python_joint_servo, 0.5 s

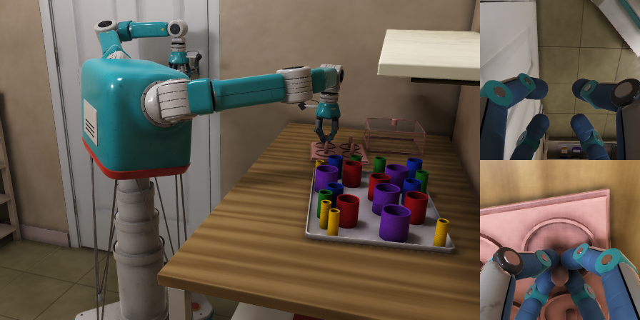R joints 95 40 -82 57 -80 87 -142, 607 -207 42, -1 0 -100, 100 -2 -1, 8, tips 0 -11 122, 11 0 121, 0 11 122, -11 0 122. L joints 141 108 -120 126 -67 93 -50, 322 405 161, -1 0 -100, 0 -100 0, 31, tips 0 23 123, 22 0 123, 0 -22 123, -22 0 123. Torso joints 331. Base. Camera -348 -1348 474, 45 83 -33, 88 -48 1
right.servo_j([1.650, 0.690, -1.425, 1.003, -1.402, 1.524, -2.484])
right.gripper.move(0.008)
right.move_thumb(0.000, -0.011, 0.122)
right.move_index(0.011, 0.000, 0.121)
right.move_middle(0.000, 0.011, 0.122)
right.move_ring(-0.011, 0.000, 0.122)
left.servo_j([2.456, 1.878, -2.088, 2.194, -1.163, 1.629, -0.875])
left.gripper.move(0.031)
left.move_thumb(0.000, 0.023, 0.123)
left.move_index(0.022, 0.000, 0.123)
left.move_middle(0.000, -0.022, 0.123)
left.move_ring(-0.022, 0.000, 0.123)
torso.move(0.331)
base.move(0.000, 0.000, 0.000)

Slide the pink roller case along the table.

right.servo_j([1.619, 0.875, -1.417, 1.303, -1.405, 1.500, -2.374])
right.gripper.move(0.000)
right.move_thumb(0.000, 0.003, 0.114)
right.move_index(-0.007, 0.000, 0.109)
right.move_middle(0.000, -0.008, 0.110)
right.move_ring(0.007, 0.000, 0.110)
left.servo_j([2.457, 1.879, -2.087, 2.196, -1.163, 1.629, -0.874])
left.gripper.move(0.032)
left.move_index(0.023, 0.000, 0.123)
left.move_middle(0.000, -0.023, 0.123)
left.move_ring(-0.023, 0.000, 0.123)
